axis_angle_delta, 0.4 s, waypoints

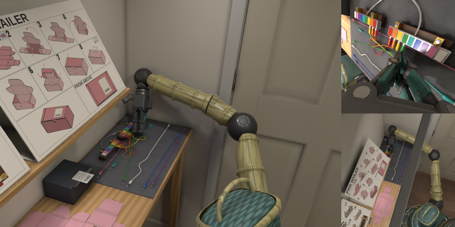R 776 -289 40, -39 44 -81, 39 -72 -58, 1. Base. Camera -119 454 763, 60 -63 -48, -70 -71 6

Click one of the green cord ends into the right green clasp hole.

position: 0.0 0.2 -0.2; rotation: 0.51 -0.65 -0.56 0.9; gripper: 1.7
base: 0.0 0.0 0.1
